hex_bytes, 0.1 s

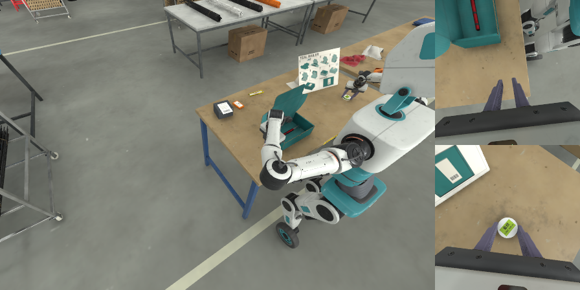R 1067 924 1253, 19 91 36, 89 -1 -46, 54. L 279 795 613, 12 99 8, 53 0 -84, 26. Base. Camera 1721, -1 78 63, 100 1 0

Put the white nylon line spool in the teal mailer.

82C80179D800800800A6A800800800800800800CBF800800800
